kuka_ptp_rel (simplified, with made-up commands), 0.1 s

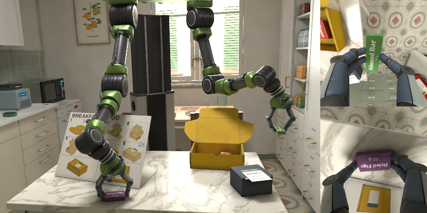R joints 35 27 44 36 -90 72, 495 -436 879, -14 5 -99, -34 -94 0, 70, tips 0 -43 145, 12 44 147, -12 44 147. L joints 3 13 93 -27 -77 -132, 597 287 1048, 4 -4 -100, 63 77 0, 27, tips 0 21 145, 12 -23 146, -12 -23 146. Torso joints 827. Base. Camera 1455 -690 1381, -89 42 -18, 43 90 -4

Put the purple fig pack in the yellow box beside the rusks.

R: PTP_REL {A1 0.01, A2 -0.13, A3 0.38, A4 0.00, A5 -0.21, A6 0.14}
R: GRIP(54.9)
L: GRIP(12.0)
L: SET_thumb({thumb_x 0.0, thumb_y 1.0, thumb_z 1.2})
L: SET_index({index_x 0.0, index_y 1.0, index_z 0.0})
